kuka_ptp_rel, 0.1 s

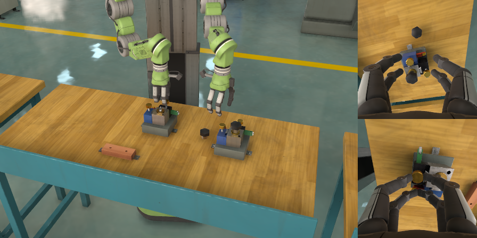R joints -36 -14 25 105 112 157 154, 341 -11 114, 0 0 -100, 99 -11 0, 17, tips 18 -16 145, 18 18 146, -18 5 141, -18 -5 141. L joints 5 -25 86 46 50 -134 16, 476 232 175, 0 0 -100, -88 48 0, 64, tips 19 40 147, 18 -40 147, -18 -40 147, -18 40 147. Torso joints 847. Base. Camera 1732 171 991, -82 -7 -57, -7 100 -2

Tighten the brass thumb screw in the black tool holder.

R: PTP_REL {A1 0.01, A2 -0.23, A3 0.54, A4 -0.21, A5 -0.28, A6 0.32, A7 -0.87}
R: GRIP(1.5)
R: SET_thumb({thumb_x 0.0, thumb_y -18.0, thumb_z 8.0})
R: SET_index({index_x 1.0, index_y 25.0, index_z 12.0})
R: SET_middle({middle_x 0.0, middle_y 16.0, middle_z 10.0})
R: SET_ring({ring_x 0.0, ring_y -16.0, ring_z 10.0})
L: GRIP(64.1)
